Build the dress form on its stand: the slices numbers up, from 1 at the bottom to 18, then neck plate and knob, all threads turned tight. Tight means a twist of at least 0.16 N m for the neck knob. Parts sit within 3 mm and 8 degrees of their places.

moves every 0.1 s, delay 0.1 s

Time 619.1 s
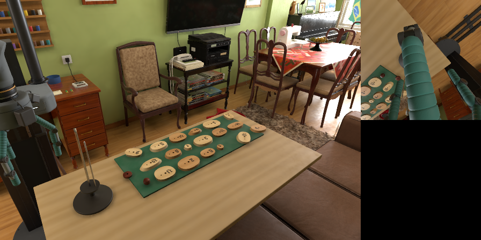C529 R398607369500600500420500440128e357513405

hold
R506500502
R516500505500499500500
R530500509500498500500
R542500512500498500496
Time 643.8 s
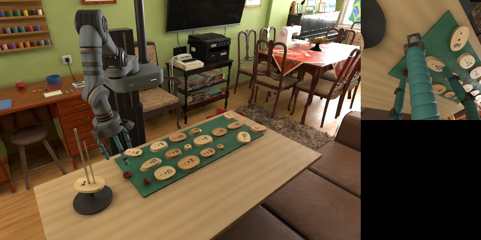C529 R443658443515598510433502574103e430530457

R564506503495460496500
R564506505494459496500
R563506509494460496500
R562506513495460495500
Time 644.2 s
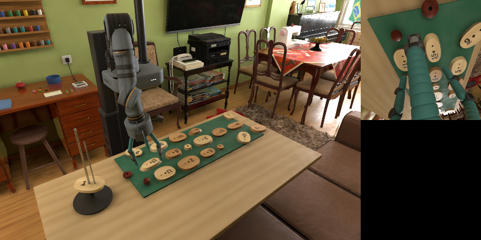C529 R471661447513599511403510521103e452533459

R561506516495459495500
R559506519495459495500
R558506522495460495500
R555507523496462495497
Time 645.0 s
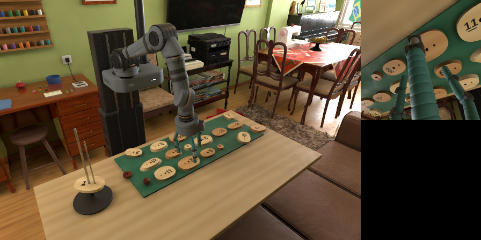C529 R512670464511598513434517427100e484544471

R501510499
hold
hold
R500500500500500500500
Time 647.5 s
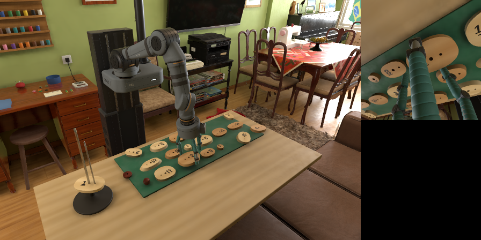C529 R512670465512598513434518427089e484543472

hold
hold
R500500500
hold
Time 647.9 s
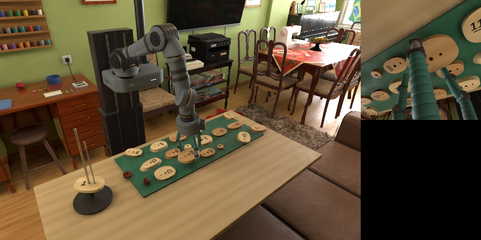C529 R512668465512598513434518427089e484542472

hold
hold
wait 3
R494495494501506501500
R487489487501515503500
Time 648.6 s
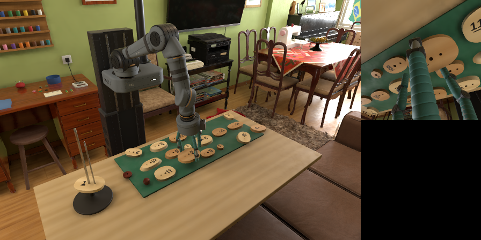C529 R512668464512598513432518429089e483542471

R479481479502525505500
R472475473502532507500
R468472469502537508500
R465470466502541508500
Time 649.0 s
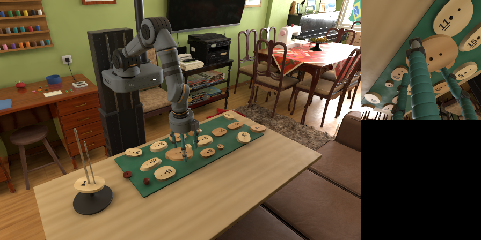C529 R501657452509599511406512468089e474534468

R465469465502542508500
R464469466501542509500
R464469467501542509500
R463469468500543508500
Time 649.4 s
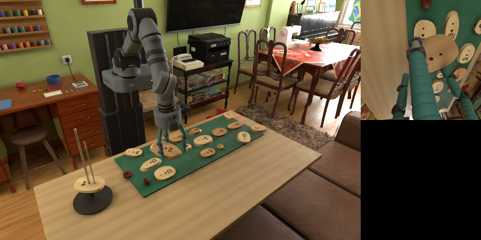C529 R486644436504599509405501532089e464528466

R462469472499542508500
R461469475499542507500
R461469479498542507500
R460468482498543507500
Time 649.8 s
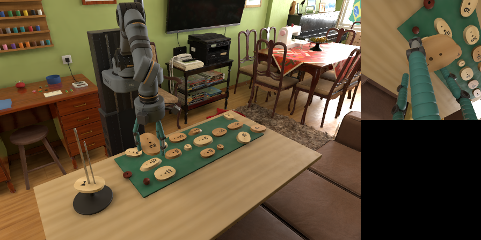C529 R470630425499600507444494583089e454523467

R459468486497542507500e479491505
R457469489497542506500
R456469492497542505500
R456469494496542505500
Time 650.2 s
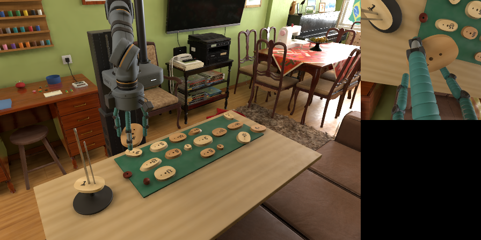C529 R451616418494600504506497600089e444519469

R457469496496542506500
R456469497495542506500
R456469497495542505500
R455470496494542505500
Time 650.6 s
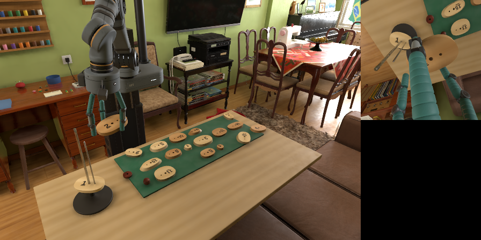C529 R432602416489599501565506576089e437515473

R455474494493542504500
R457480491493540504500
R461490488494534503500
R468500487495527503500
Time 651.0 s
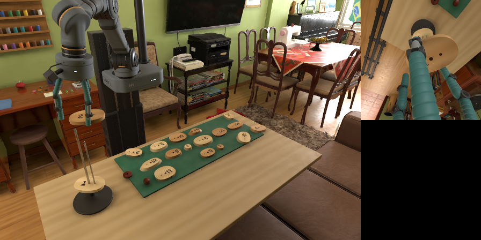C529 R413593412485599499596515524089e430517471

R480508490497517502500
R491511495498508501500
R497508498
hold
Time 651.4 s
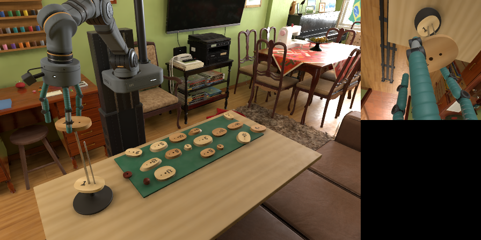C529 R407597408483598499598517507089e428519468

hold
R500500500500500500500
hold
hold
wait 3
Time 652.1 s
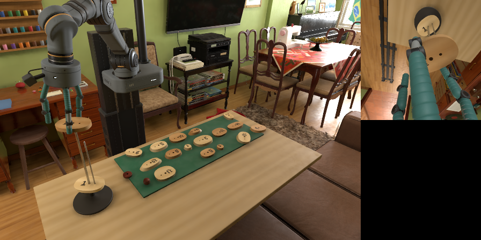C529 R407597408483598499598517507089e428519468

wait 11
R500503500
R500506500
R501507500
R501506500
hold
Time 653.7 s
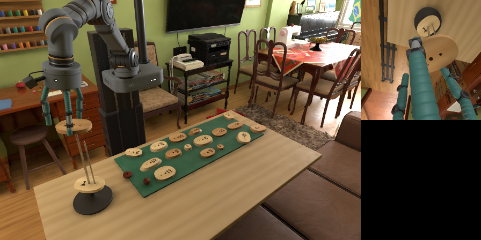C529 R408599408483598499598517507089e428520468

hold
R500500500
hold
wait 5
R500506500
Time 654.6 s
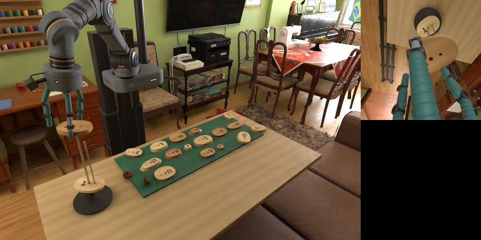C529 R408600408483598499598517507089e428520468

R500513500
R500520500
R500524500
R500525500
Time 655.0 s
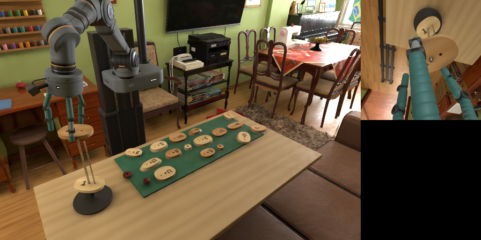C529 R408607408483598499598517507089e429521466

R500524500
R500520500
R500515500499500499500
R499510501500500493500
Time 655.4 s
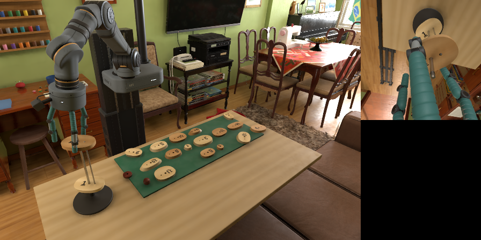C529 R408617408483598499598517507089e429524464

R499507501500500485500
R499506500501500481500
R500505500501500481500
R500506500500500482500
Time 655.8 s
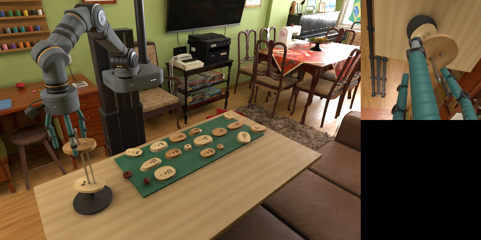C529 R407620408504600501600496507089e417527462

R501506500500500482500
R502507500500500482500
R502507500500500483500
R502505500500500489500
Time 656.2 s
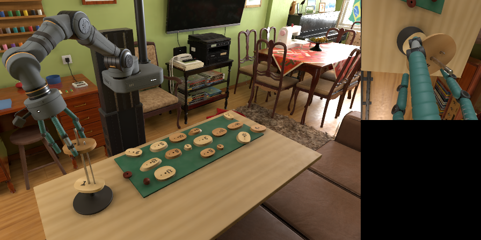C529 R407622408531595502595469507090e403533459

R502503500500500497500
R502501500500500506500
R502499500500500511500
R502499499500500508500
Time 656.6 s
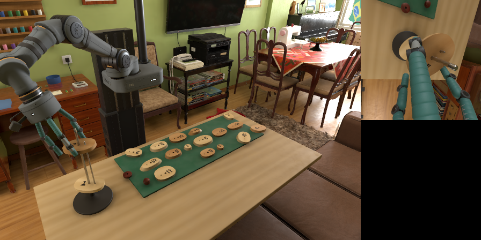C529 R407622408532595502595468507089e406531459

hold
hold
hold
hold
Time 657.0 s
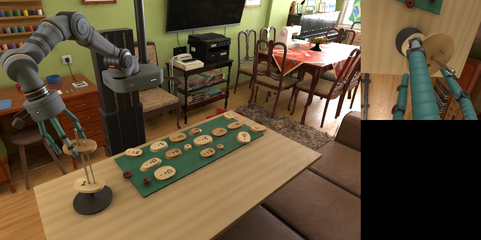C529 R407622408527596502596473507089e407531459

hold
R501499500
R501500500
R501507500
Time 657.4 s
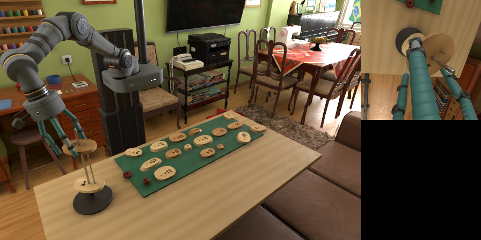C529 R407622408527596502596473507089e407531459

R501517500
R501528500500500501500
R501536500
R500539500
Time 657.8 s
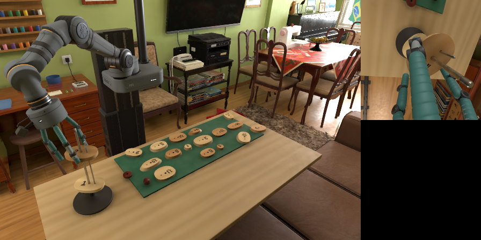C529 R407633408527596502596473507089e406536457

R500540499499500501500
R500540499e496518490
R500540500
R499536500500500501500
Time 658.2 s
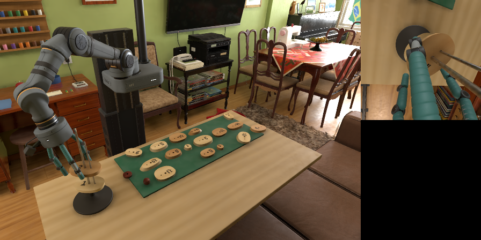C529 R407651408526597502596474507089e405545452

R499531499
R499522499
R499514500499500501512
R499507500
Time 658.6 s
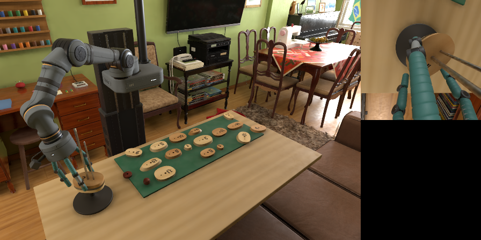C529 R407661408525597502597475507090e404551449

R500504500
hold
hold
hold
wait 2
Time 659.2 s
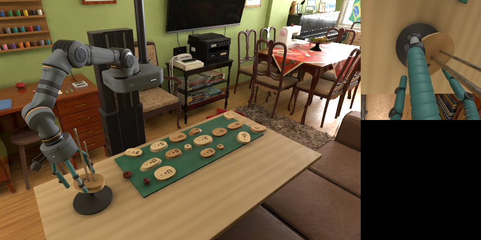C529 R407662408525597502597475507101e404552449

R497491500
R492482500
R475479502500499500500
R458483506499496500500
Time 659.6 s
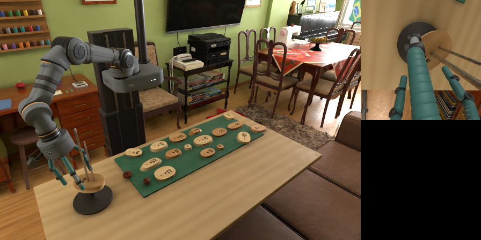C529 R402656408524597502597476508101e402549451

R452489522497486500500
R459495541495475500500
R471497554493468500500
R486498559492464500500
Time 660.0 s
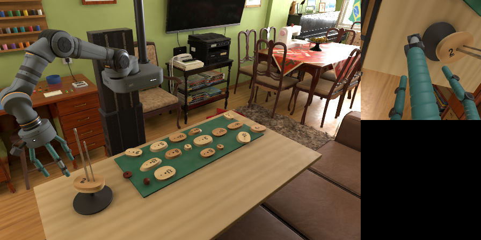C529 R383653423524597502588477541101e389541459

R509500556492462501500
R531501549492462501500
R549501538493463500500
R558500529494465500500
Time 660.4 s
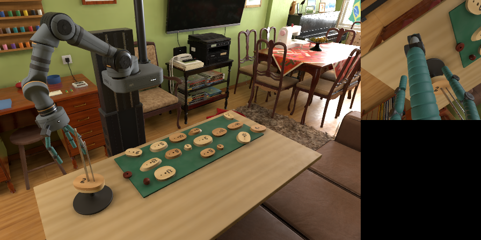C529 R393653445523597501552487585101e394530468

R563500519494466500500
R565500511494466500500
R566502506495466500500
R565503506495467500500
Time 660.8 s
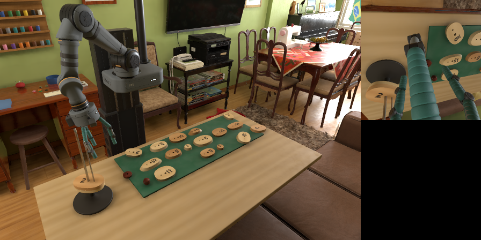C529 R421653452521598503502496600101e414525468

R565504508494468499500
R564504509494469499500
R564505510494470499500
R563506511494470499500
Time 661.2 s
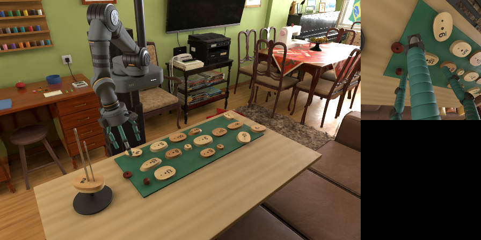C529 R449655457520598504456505589101e438526470

R563506512494469499500
R563505513494469499500
R562505517494469499500
R561505521494468499500
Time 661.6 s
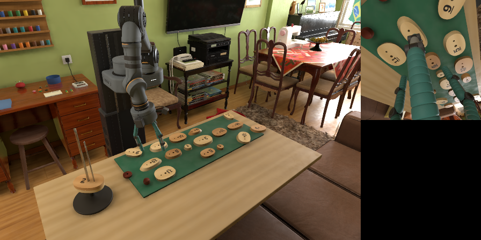C529 R476658465519598505420512558101e461528477

R559505525494467499500
R557506530494467498500
R554506534494467498500
R551505538494466498497
